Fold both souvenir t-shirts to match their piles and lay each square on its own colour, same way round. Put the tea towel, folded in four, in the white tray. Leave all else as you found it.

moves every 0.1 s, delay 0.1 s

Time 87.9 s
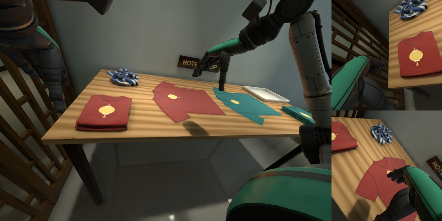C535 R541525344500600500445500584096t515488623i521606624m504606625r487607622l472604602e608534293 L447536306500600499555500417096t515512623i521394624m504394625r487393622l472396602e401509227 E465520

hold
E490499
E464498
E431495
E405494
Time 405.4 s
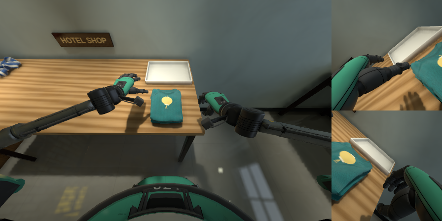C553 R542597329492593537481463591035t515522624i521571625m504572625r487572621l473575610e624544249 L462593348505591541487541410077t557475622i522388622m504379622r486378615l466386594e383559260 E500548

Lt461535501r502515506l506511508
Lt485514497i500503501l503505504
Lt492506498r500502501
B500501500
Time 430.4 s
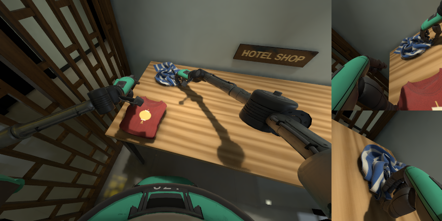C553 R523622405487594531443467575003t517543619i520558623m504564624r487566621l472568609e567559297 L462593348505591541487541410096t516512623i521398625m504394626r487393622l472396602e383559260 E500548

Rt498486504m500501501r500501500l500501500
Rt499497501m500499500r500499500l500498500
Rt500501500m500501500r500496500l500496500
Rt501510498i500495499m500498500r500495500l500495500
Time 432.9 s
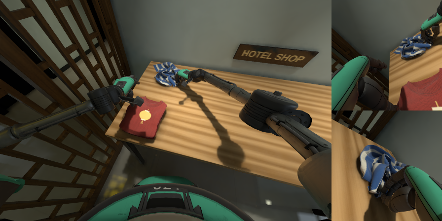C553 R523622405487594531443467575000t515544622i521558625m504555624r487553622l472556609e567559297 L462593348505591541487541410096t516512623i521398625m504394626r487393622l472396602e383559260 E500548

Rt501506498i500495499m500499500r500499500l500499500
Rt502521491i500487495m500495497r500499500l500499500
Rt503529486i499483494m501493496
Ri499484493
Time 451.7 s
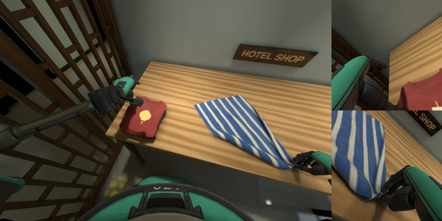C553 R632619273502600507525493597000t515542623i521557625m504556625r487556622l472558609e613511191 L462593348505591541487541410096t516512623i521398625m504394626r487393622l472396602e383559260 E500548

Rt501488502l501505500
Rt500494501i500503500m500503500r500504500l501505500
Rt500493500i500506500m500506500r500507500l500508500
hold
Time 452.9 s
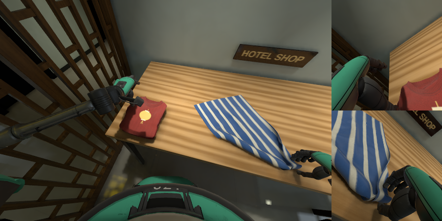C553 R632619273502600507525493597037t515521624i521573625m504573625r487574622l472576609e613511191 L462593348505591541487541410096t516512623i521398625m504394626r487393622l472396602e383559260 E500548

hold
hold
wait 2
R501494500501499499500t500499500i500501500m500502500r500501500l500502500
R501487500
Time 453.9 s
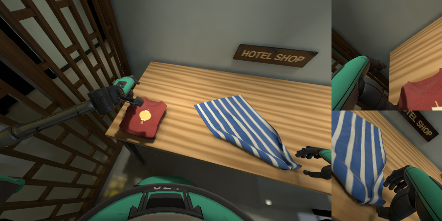C553 R632610274502599511520488597044t515518624i521576625m504577625r487576622l472579609e610504190 L462593348505591541487541410096t516512623i521398625m504394626r487393622l472396602e383559260 E500548

R495482520504495499500
R495486522503495500500
R496490519502496500500
R498494514502497500500
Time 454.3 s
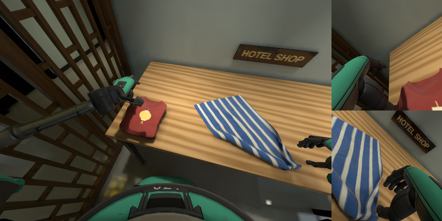C553 R630603282502599516513484598044t515518624i521576625m504577625r487576622l472579609e611502193 L462593348505591541487541410096t516512623i521398625m504394626r487393622l472396602e383559260 E500548

R499497507
hold
R499499500
hold
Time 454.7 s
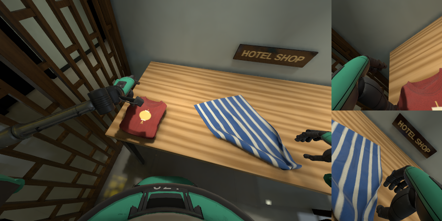C553 R630602285502598517511483598044t515518624i521576625m504577625r487576622l472579609e611502194 L462593348505591541487541410096t516512623i521398625m504394626r487393622l472396602e383559260 E500548

hold
hold
R501500500
hold
Re499503497
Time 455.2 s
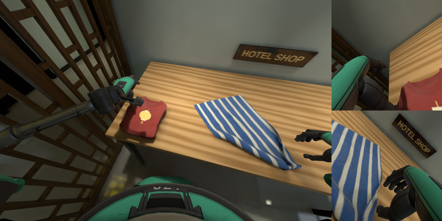C553 R630602285502598517511482598044t515518624i521576625m504577625r487576622l472579609e612502194 L462593348505591541487541410096t516512623i521398625m504394626r487393622l472396602e383559260 E500548

hold
hold
Re500504496
hold
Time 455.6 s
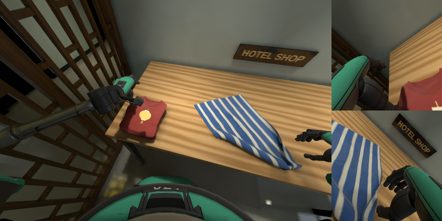C553 R630602285502598517511483598044t515518624i521576625m504577625r487576622l472579609e611503193 L462593348505591541487541410096t516512623i521398625m504394626r487393622l472396602e383559260 E500548

hold
R500500500e499505496
Re499506495
R499499502t500501500r500499500l500499500 L502499500t499492501i500501500m500503500r500504500l500502501
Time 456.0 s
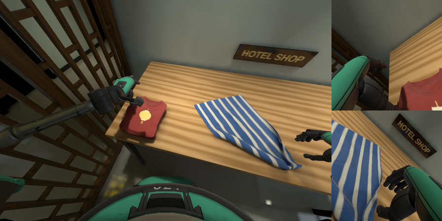C553 R630602285502599517511483598044t515518624i521576625m504577625r487576622l472579609e611505191 L462593348505591541487541410096t516512623i521398625m504394626r487393622l472396602e383559260 E500548

R499498507500499500500t501505500i500498500m500499500 L510498500t499487501i500507500m500509500r500509500l500506503
R498499514500497500500t500500501i500500501m500501500 L520498500499499500500t500485501i500509500m500511500r500512500l500508504
R498499523500496500500t501505500i500497500m500499500 L532498501498499500500t500487500i500507499m500511500r500512500
R497498531499495500500t500498500i500500499 L541498501497499500500t500487500i500508499m500511500r500512500l500505502
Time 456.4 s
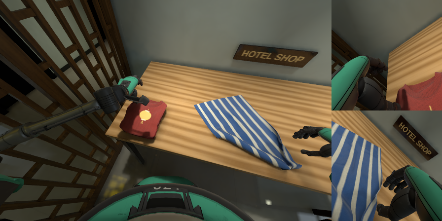C553 R629601291501599517507483598041t515520624i521575626m504577625r487576622l472578609e614505196 L470592348505592540488540409075t515496624i521408626m504405626r487406622l472403606e389564266 E500548

R497498535499495500500i500500499 L544498501496498500500t500486500i500510500m500512500r500512500l500507503
R496499536499495500500e514501532 L544498501496498500500t500492500i500512500m499512500r500512500l500512503e539515530
R495499537499494500500e513504533 L544498500496498500500t500495500i500511500m499512500r500511500l500515502e540511528
R495499539499494500500 L544498500497497500500t500498500i500505500m500505500r500505500e542510526
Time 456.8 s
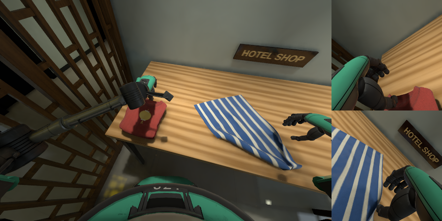C553 R628601306500599515499485599042t515518624i521575625m504576625r487576622l472578609e620504210 L488592348503594534490534407049t515484624i521421626m504420626r487421622l472417610e405571278 E500548

R495500541499494500500 L543499500496497500500t500502500i500501500r500503500l500503499e544508523
R495501543499494500500 L542501500495497500500t500494499i500504499m500502499l500501500e544505519
R494501543499494500500 L539502500495497500500t500499500i500502500m500503500
R494502543498494500500 L537503500495497500500t500493499i500504499m500503499r500501500
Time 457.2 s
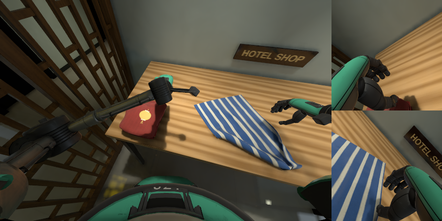C553 R625601324498599512490488599042t515518624i521575625m504576625r487576622l472578609e624508226 L506592348502596528495528404041t515481624i521425625m504424625r487423622l472421609e424573286 E500548

R494503543498494499500 L534506499494497500500t501484497i500509499m500506499
R493504544499494499500e507543524 L533508500494497500500t500501500i500499500m500501500
R494505544499494499500e506568516 L532509501494497500500i500497501m500499501e535498507
R497506543499495499500e498587517 L533511501494497500500e536496504
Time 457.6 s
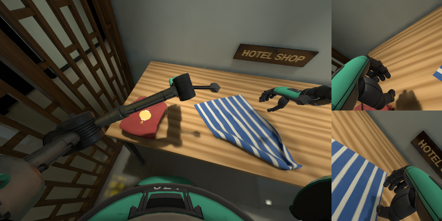C553 R623603342498600508481492598042t515518624i521575625m504576625r487576622l472578609e628527237 L520595347500598519499519402036t515477624i521426625m504426625r487424622l472422610e440573290 E500548

R499506543499496499500e487583526 L534511503495496500500e537493502
R496510542499496499500e478565539 L534517504495496500500e536490504
R493511542499495499500 L534520507495497499500e534483507
R493513539499496498500 L533524510495497499500e533479507
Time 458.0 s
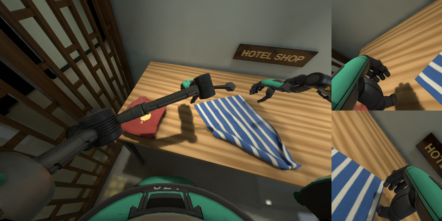C553 R622608360497600505475494597042t515518624i521575625m504576625r487576622l472578609e619556252 L535603349499599511505511401041t515481624i521425626m504425626r487424622l472422610e456569292 E500548

R494515535499497498500 L531527512495497499500e535478504
R496515530500497498500 L528527512495498499500e536479500
R497512523 L522522510497498499500e531483497
R498508515500499499500 L515516507499499499500e523488496
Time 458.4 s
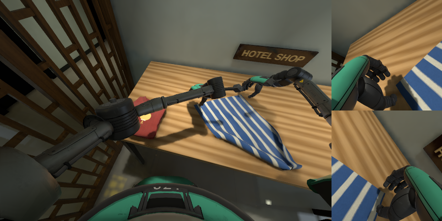C553 R619615372498600503471497596042t515518624i521575625m504576625r487576622l472578609e609561267 L547614354499600504508504400041t515481624i521425626m504425626r487424622l472422610e471560292 E500548

R499502508500499499500 L507508504e511494498
L501502502500500499500
hold
hold
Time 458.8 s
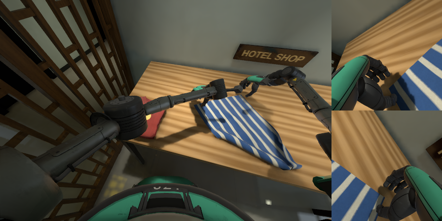C553 R619615374499600503471497596042t515518624i521575625m504576625r487576622l472578609e608561270 L549616355500600504509504400041t515481624i521425626m504425626r487424622l472422610e474559291 E500548

hold
R500500500
R499500500501500500500
R497498501502499500500
R494496504504497501500
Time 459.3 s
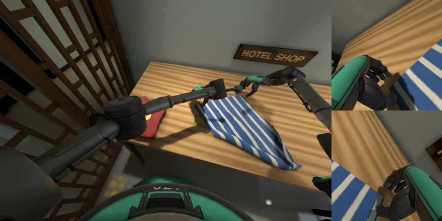C553 R619616374499600504470496595042t515518624i521575625m504576625r487576622l472578609e608561270 L549616355500600504509504400041t515481624i521425626m504425626r487424622l472422610e474559291 E500548

R490495506506496502500
R486493509508494503500
R484490511511493504500e500502498
R482487513514493505500e501503497
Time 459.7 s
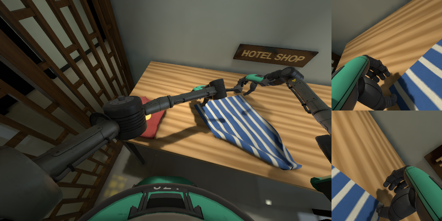C553 R614613378495599513464486592042t515518624i521575625m504576625r487576622l472578609e607562269 L549616355500600504509504400041t515481624i521425626m504425626r487424622l472422610e474559291 E500548

R481484514517493505500e500505496
R479481515519493505500e499506496
R481477516521495504500e499506495
R483474515522497504500e498508495
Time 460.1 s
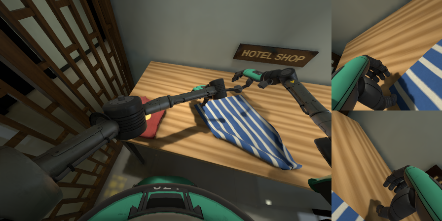C553 R606605385486592537457461581042t515518624i521575625m504576625r487576622l472578609e607564267 L549616355500600504509504400041t515481624i521425626m504425626r487424622l472422610e474559291 E500548

R487472515523499505500e498508494
R492471514523502504500e498508494
R498472513522506504500e498509493
R504472511521509504500e498509493
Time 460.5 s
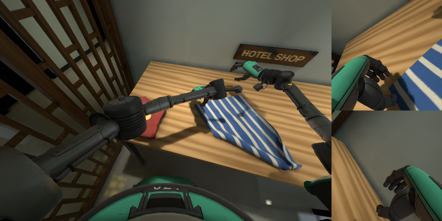C553 R601593392482574565460434564042t515518624i521575625m504576625r487576622l472578609e607568265 L549616355500600504509504400041t515481624i521425626m504425626r487424622l472422610e474559291 E500548

R509477508518512503500e498510492
R515482505515515503500e497510491
R519489502510517502500e497510491
R522497499505517502500e497509491
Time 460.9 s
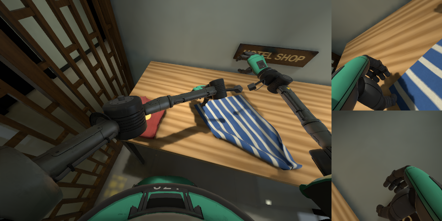C553 R606583396493555583474419552042t515518624i521575625m504576625r487576622l472578609e606571261 L549616355500600504509504400041t515481624i521425626m504425626r487424622l472422610e474559291 E500548

R522505497500517502500e498509491 L500500499
R521513495496516502500e498508492
R519520493491514502500
R516526492487512501500e498505495
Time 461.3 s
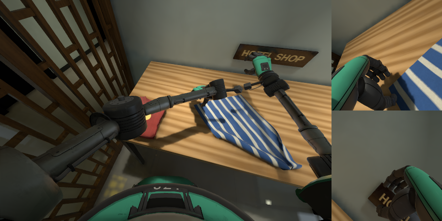C553 R616586395511557582489419558042t515518624i521575625m504576625r487576622l472578609e606574258 L549616355500600504509504400041t515481624i521425626m504425626r487424622l472422610e474559291 E500548

R513531491483509501500e498504498
R509534491479505501500e499500502
R508534492476502501500e501494507
R506532492474499501500e502490512
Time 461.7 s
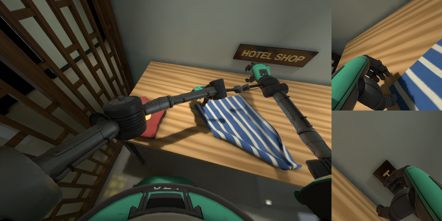C553 R621601390518576562498437578042t515518624i521575625m504576625r487576622l472578609e605574259 L549616355500600504509504400041t515481624i521425626m504425626r487424622l472422610e474559291 E500548

R505528489474496501500e503487514
R503521487475493502500e504485514
R500514485478491503500e504484514
R497509485481490503500e503485512
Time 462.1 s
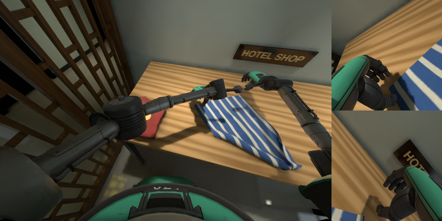C553 R623613384513594531493470595042t515518624i521575625m504576625r487576622l472578609e607568264 L549616355500600504509504400041t515481624i521425626m504425626r487424622l472422610e473559291 E500548

R496504485484490504500e503486511
R495501486487489505500e502488509
R495498488490490505500e502489508
R496496490492491504500e502490506
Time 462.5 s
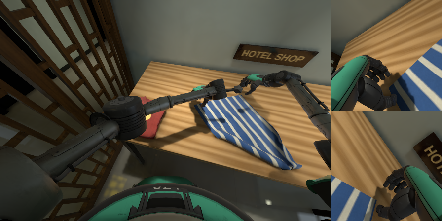C553 R621615378504599511480490597042t515518624i521575625m504576625r487576622l472578609e608563268 L549616355500600504509504400041t515481624i521425626m504425626r487424622l472422610e474559291 E500548

R496496491494493503500e501493505
R497496494496495503500e500496503
R498497497e500497502
hold
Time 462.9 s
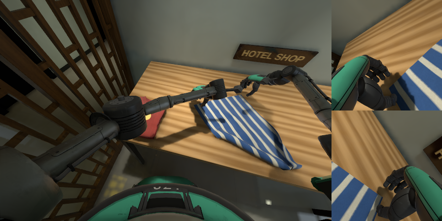C553 R620613374499600504471496596042t515518624i521575625m504576625r487576622l472578609e608561270 L549616355500600504509504400041t515481624i521425626m504425626r487424622l472422610e474559291 E500548

R500499500500500500500
hold
hold
R500503500 L500502500
R499507499 L500505500e501497501
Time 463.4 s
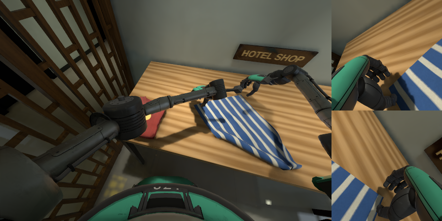C553 R620614374499600503471497596042t515518624i521575625m504576625r487576622l472578609e608561270 L549616355500600504509504400041t515481624i521425626m504425626r487424622l472422610e474559291 E500548

R499511499 L500509500500501501500e501497501
R500513499500501500500 L499510501e501499500
R500515499 L499511501500501500500e501502499
R499514499500501500500 L499511501e501502498
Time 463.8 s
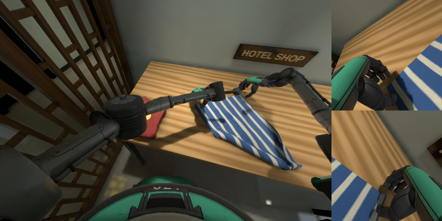C553 R619618374499600503472497596042t515518624i521575625m504576625r487576622l472578609e607563270 L548620355499600504508504400041t515481624i521425626m504425626r487424622l472422610e474558291 E500548

R499512498500501500500 L499510500500501500500
R499508499 L500507500
R500504499
R500501500
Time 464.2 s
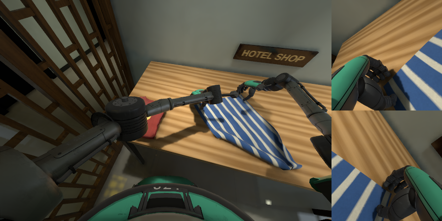C553 R619623373499600503473497596042t515518624i521575625m504576625r487576622l472578609e606564270 L548624355499600504507504400041t515481624i521425626m504425626r487424622l472422610e475559290 E500548

hold
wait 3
L499500500
hold
hold
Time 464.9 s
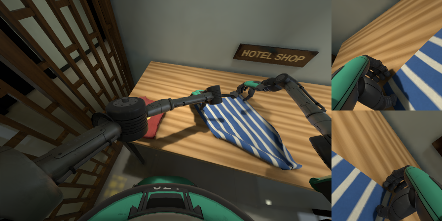C553 R619623373499600503473497596042t515518624i521575625m504576625r487576622l472578609e606564270 L548624355499600504507504400041t515481624i521425626m504425626r487424622l472422610e475559290 E500548

hold
R500500500
R500502500 L500501499
R499503500 L500502499
R499504500 L500503500
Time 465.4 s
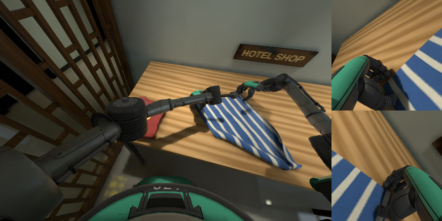C553 R619624373499600503473497596042t515518624i521575625m504576625r487576622l472578609e606564270 L548624355499600504507504400041t515481624i521425626m504425626r487424622l472422610e475559290 E500548

R500504499 L500503500
R500505499 L500503500
Rr500496500l501496500 Lt500498500i500502499m500501499r500505500l500504500
Rt501508499i500497500m500498500r500495500l501495500 L500503500t500491499i500506499m500503499r500507500l500507500
